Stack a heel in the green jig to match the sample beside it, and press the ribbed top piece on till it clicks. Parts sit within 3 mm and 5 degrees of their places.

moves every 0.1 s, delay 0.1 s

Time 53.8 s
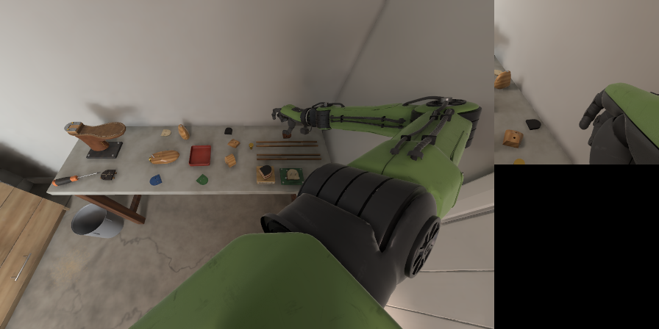C558 R536647392471594518450469581039t515510615i515584616m506543574r490540566e596567316

R533538497497530496500
R535536491495529494500
R537535486494527493500
R539532481494525492500
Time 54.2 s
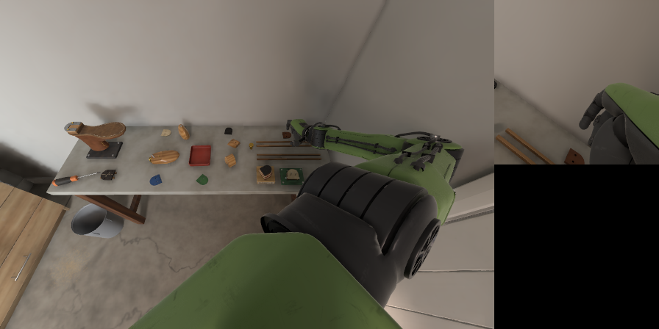C558 R551664390486596522488476596039t515510615i515584616m506543574r490540566e597582306

R540529477493522491500
R541526473493519490500
R541523471493517491500
R539521469494515492500
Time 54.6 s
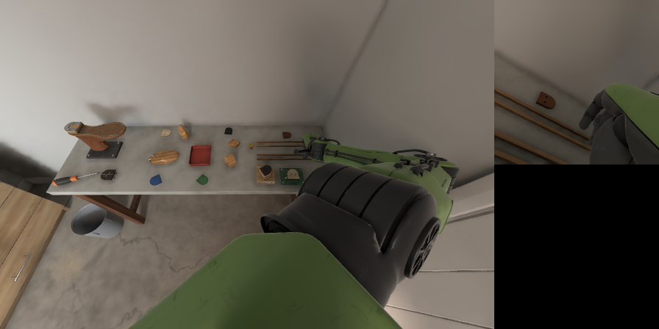C558 R569676379504599514517486597039t515510615i515584616m506543574r490540566e597589299

R539521467494514492500
R537521466494513493500
R534520466495512495500
R527516472496510497500
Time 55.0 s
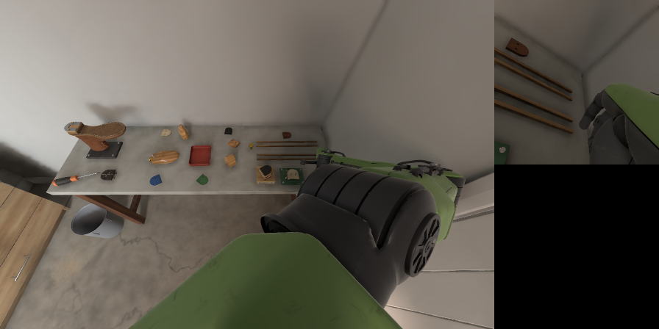C558 R586685364516599502536492593039t515510615i515584616m506543574r490540566e598590293

R520512480497507498500
R510507489
R503502496499501499500
hold
